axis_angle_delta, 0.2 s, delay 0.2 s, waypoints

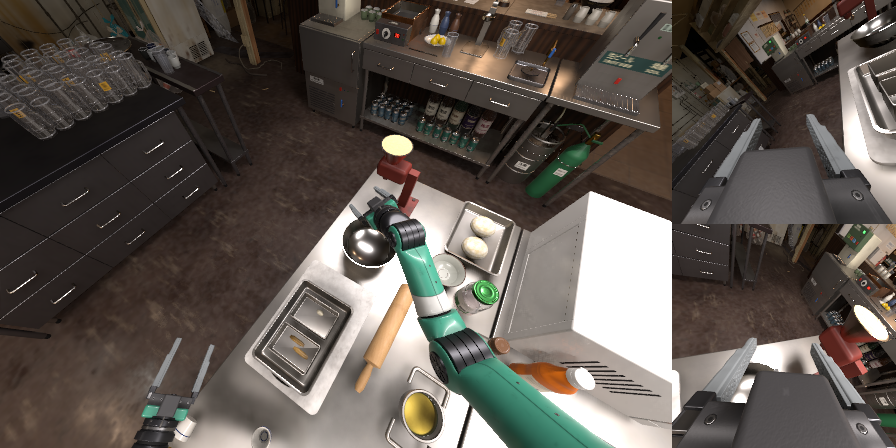R 613 -304 252, 84 -14 -53, 6 -94 34, 80. L 461 262 161, 84 -51 -17, -52 -69 -51, 66. Base. Camera 261 -31 820, 47 -23 -85, -45 -89 0

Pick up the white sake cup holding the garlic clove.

right position: 0.0 -0.1 0.0
left position: -8.8 8.0 -6.4; rotation: 0.42 0.86 -0.30 39.2
base: 0.0 0.0 0.0
